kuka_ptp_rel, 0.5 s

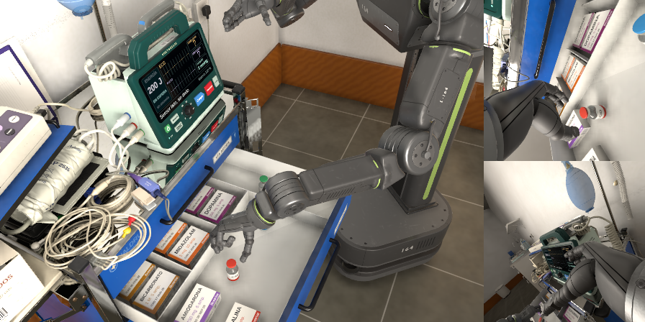R joints 32 34 -36 144 14 -67 117, 461 -27 412, 37 89 -25, 93 -37 4, 81, tips 13 -10 103, 18 89 104, 3 90 105, -11 90 102, -24 88 86. L joints 29 27 -4 69 -138 55 115, 639 375 100, 34 34 -88, -71 70 0, 46, tips 12 -10 105, 20 -69 106, 5 -68 106, -8 -34 55, -18 -33 50. Torso joints 617. Camera 714 892 866, -16 -70 -69, -96 28 -7

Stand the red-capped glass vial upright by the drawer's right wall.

R: PTP_REL {A1 0.02, A2 -0.01, A3 -0.01, A4 -0.06, A5 0.01, A6 0.03, A7 -0.01}
L: PTP_REL {A1 0.87, A2 -1.92, A3 -1.05, A4 -8.16, A5 1.57, A6 -6.09, A7 -5.49}
